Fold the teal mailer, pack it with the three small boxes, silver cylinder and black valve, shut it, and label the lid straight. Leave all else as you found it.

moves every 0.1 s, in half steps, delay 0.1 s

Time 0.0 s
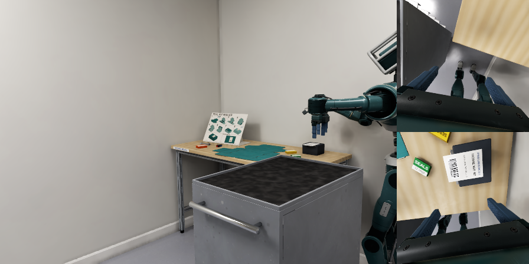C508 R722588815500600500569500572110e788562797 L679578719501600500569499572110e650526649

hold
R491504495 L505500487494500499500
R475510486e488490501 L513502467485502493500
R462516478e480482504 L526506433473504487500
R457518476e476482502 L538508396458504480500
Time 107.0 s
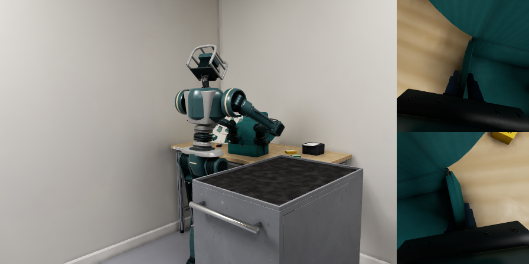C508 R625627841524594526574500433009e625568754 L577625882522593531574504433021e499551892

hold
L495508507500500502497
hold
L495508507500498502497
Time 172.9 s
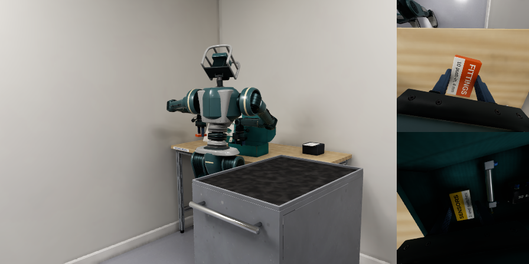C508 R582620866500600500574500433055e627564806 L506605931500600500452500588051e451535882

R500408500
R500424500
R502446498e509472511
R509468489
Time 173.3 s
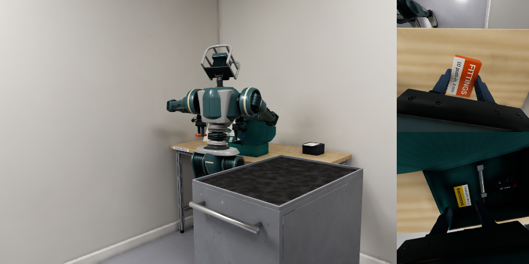C508 R582605866500600501574500433055e629559808 L506605931500600500452500588051e451535882

R522480476
R542480456
R558474436498502500500
R571472423e578476434
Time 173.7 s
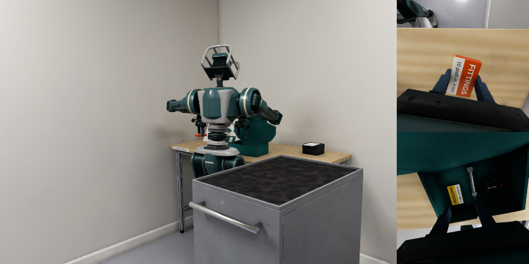C508 R588599859500600501574500433055e635556805 L506606931500600500452500588051e451535882

R576474414e583464421
R580476412e575472410
R574482416e561484407
R547490447
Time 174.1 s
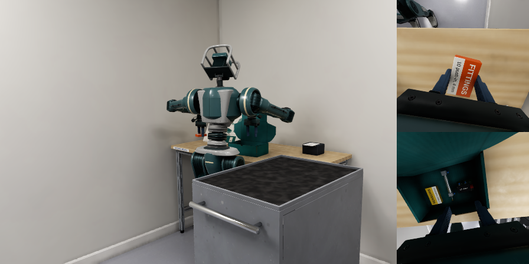C508 R604594841500600501574500432055e651551789 L506606931500600500452500588051e451535882

R516496480
hold
hold
hold
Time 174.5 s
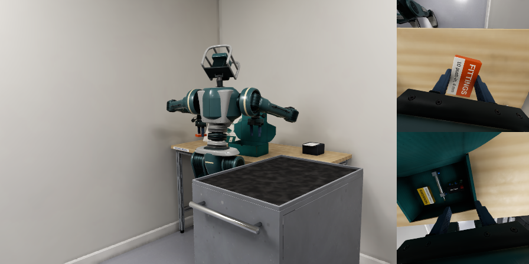C508 R607593837500600500574500433055e656550781 L506606931500600500452500588051e451535882

hold
R529498469500502500500
R554496440
R552496441500502502500
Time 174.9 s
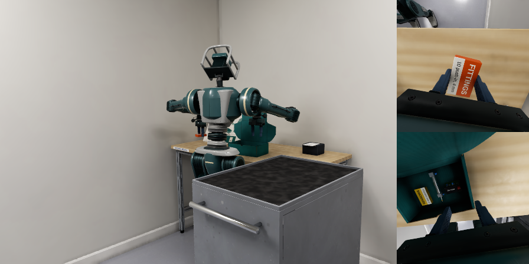C508 R611592833500600500573500432055e657550778 L506606931500600500452500588051e451535882

R532498463 L504498498
R515500484 L508498495500508500500
L515494488500520500500
L528486475500536500500
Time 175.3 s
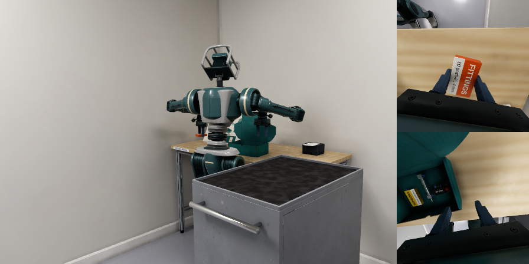C508 R617592825499600500573501432055e661548765 L508605929500600500458500591051e451535882

L541480466500550500500
L550480459500560500500
L556482452500564500500
L559482448500566500500
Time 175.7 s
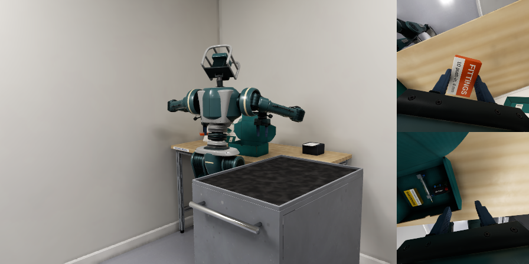C508 R617592825499600500573500432055e661548765 L516601922500600500492500600051e452535883

L563484446500568500500
L565488445500566502500
L567490445500566502500e540506522
L567492443498566500500e542502522
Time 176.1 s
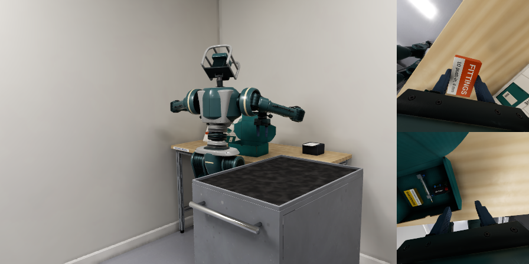C508 R617592825499600500573500432055e661548765 L530598910500600501540499591051e457537886

L567492443498566500500
L568496441498566500500
L570498441500566500500
L571500443500566500500
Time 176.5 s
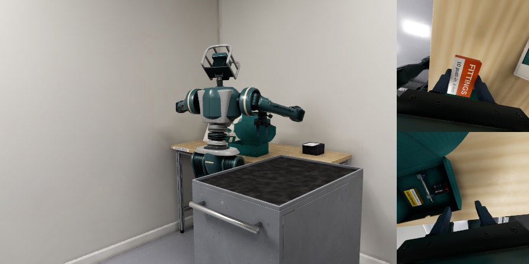C508 R617592825499600500573500432055e661548765 L546597896500600500583500556051e471539891

L568500441500566500500
L567504443498564500500
L567508443498564500500
L565508445500566500500
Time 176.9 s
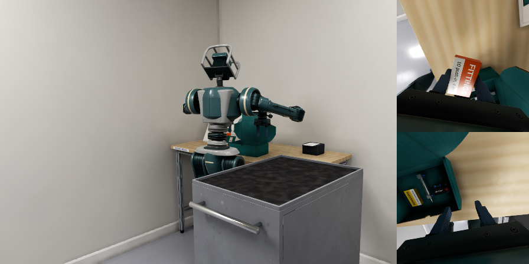C508 R617592825499600500573500432055e661548765 L559598885499600500598501517051e482541894

L563510447500566498500
L561512448500566498500
L559514450500566500500
L554516454500562500500
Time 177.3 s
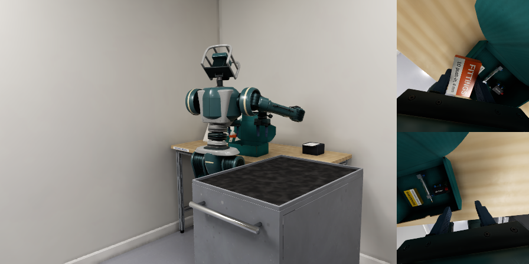C508 R617592825499600500573500432055e661548765 L573600872500600500593500463051e501544894

L548516461500556500500
L533512471500544500500
L520508482500528500500
L509504491498514500500
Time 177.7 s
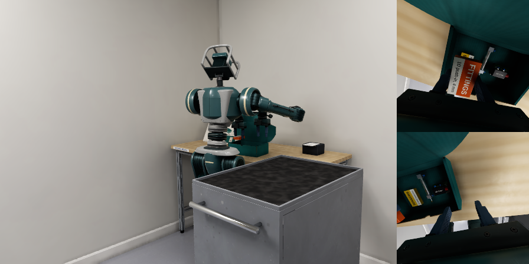C508 R617592825499600500573500432055e661548765 L581603866500600501576501435051e511545893

hold
hold
hold
R507500491500500500497 L502510502
R518500482 L504522504
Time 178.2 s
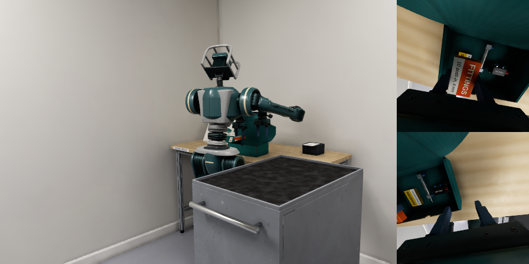C508 R617592825499600500573500432055e661548765 L581603866500600500575500433051e511545893

R531500467 L504544504
R544498453 L504562504
R553498445 L502570502
R556498440 L500564502
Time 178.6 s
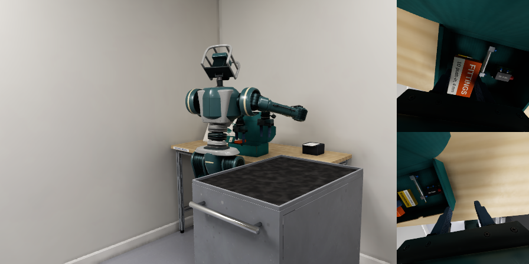C508 R623592819499600500573500432052e663546756 L582612866499600500575500433051e512549891

R558498438 L500550500
R558496438 L500534500
R558498438 L500522500
R558498440 L500512500
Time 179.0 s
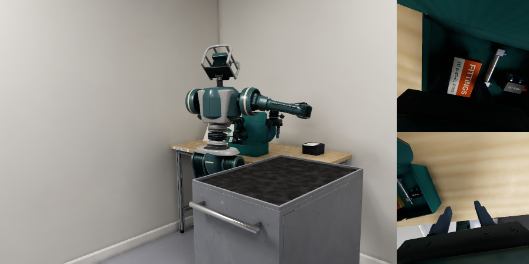C508 R635591806499600500573501432052e663540736 L582623866500600500575500433051e512554889

R555498442 L500506500
R549498447 L500502500500500500511
R536498462
R524500476
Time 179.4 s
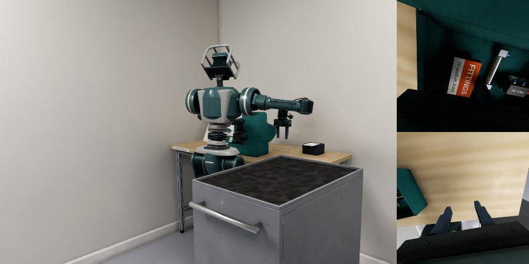C508 R647591793499600500573500432052e659531719 L582625866500600500575500433052e512555889

R511500489
R504500496 L500496500
L500484500
L500466500
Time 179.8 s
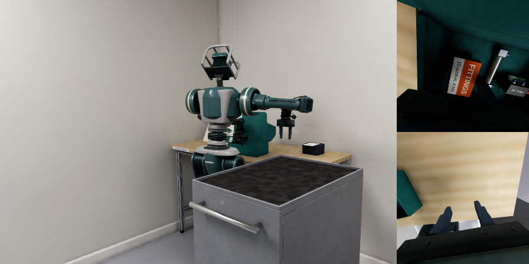C508 R650591790500600500573500432052e657529716 L582625866500600500575500433062e512555889

L500436500
L498414500
L500416500
L498432500
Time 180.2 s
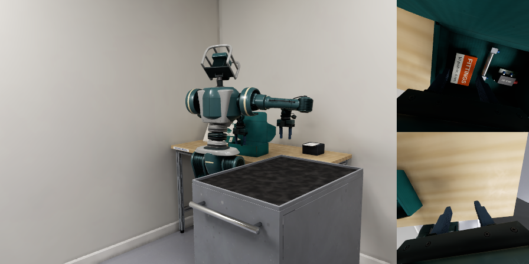C508 R650591790500600500573500432052e657529716 L582612866500600500575500433062e511549891

L487450507500496500500
L470462519500492500500
L447464535500488500500
L430464547500484502500
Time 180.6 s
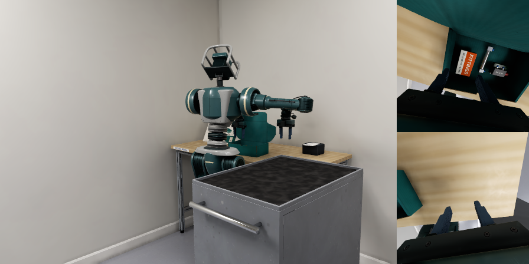C508 R650591790500600500573500432052e657529716 L579601868500600500576500436062e508543894

L434474543498486502500
L453488531498490500500
L478496516
hold
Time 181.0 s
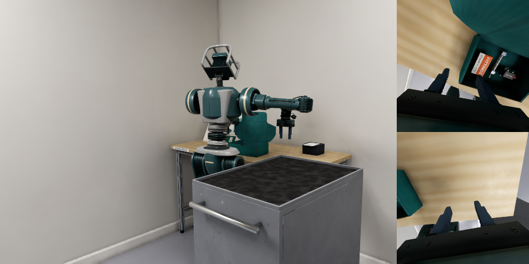C508 R650591790500600500573500432052e657529716 L567595877500600499582500443062e494540895

L500500500
hold
hold
R502500504502500498500
R513502513506496495500
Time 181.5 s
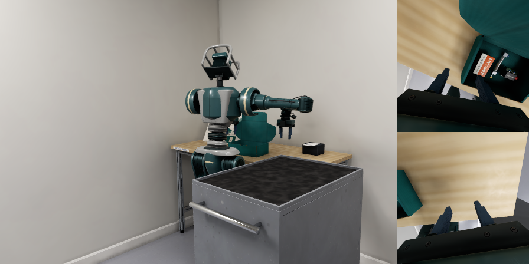C508 R650591790500600500573500432052e657529716 L566595877500600499583500444062e492540895

R525502528511492491500
R540502540517488486500
R554500553522482480500
R567496566527476471500
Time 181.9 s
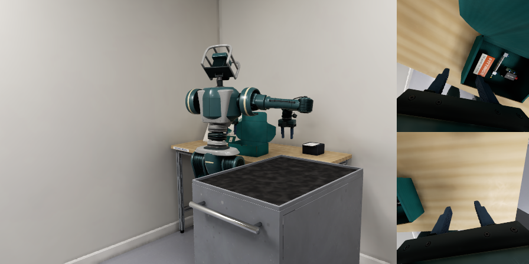C508 R657591796507599509578500437052e657530717 L566595877500600499583500444062e493540895

R578490577531470465500e507498511
R587480584532464457500
R595466591531458449500
R596456593528452441500
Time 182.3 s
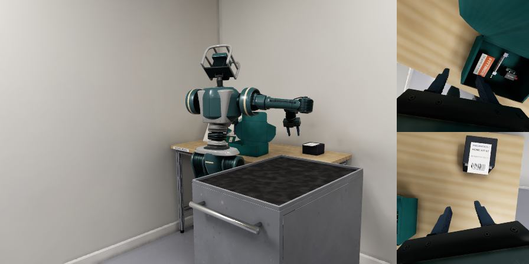C508 R676587815531587537590485459052e659531720 L566595877500600499583500444062e493540895

R592444595527446431500
R582432594522442421500e508502519
R567424592516438414500
R551420589511434408500
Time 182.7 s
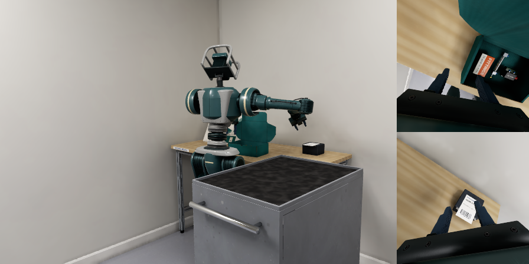C508 R694573835549557566580440491052e661532725 L566595877500600499583500444062e493540895

R530426583502432403500
R510434575498434400500e509500527
R491448567492434396500
R474466557486432395500
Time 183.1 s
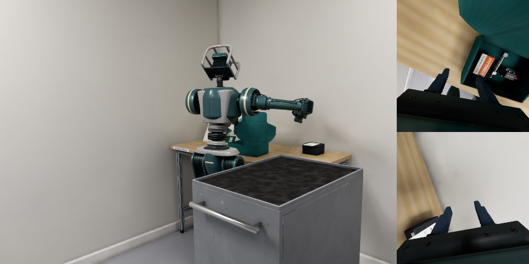C508 R697560851540525588517403520052e663533730 L566595877500600499583500444062e493540895

R464488546482434397500
R459510534480436403500
R458528524477438408500
R463542512475442412500
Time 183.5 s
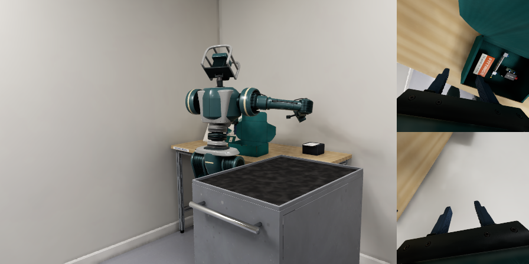C508 R690560859515520597448419525052e663533734 L566595877500600499583500444062e493540895

R470552499474444420500
R477560490473448428500
R484562483474454438500
R492558481475458446500e502504516
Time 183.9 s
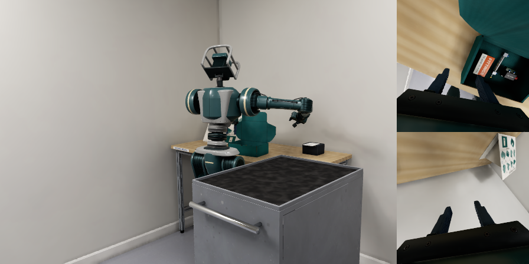C508 R684571859493538592406466507052e665532739 L566595877500600499583500444062e493540895

R498550478478464456500
R504544478481472466500
R504534481485478473500
R503522488490484481500
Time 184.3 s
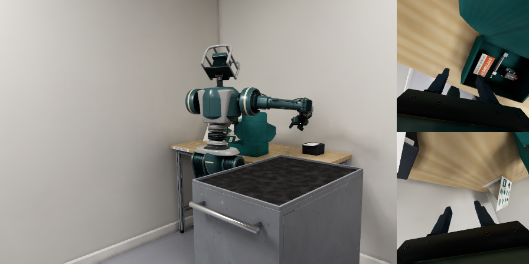C508 R684582854486556582401495486052e665533741 L566595877500600499583500444062e493540895

R501512492493492491500
hold
hold
hold
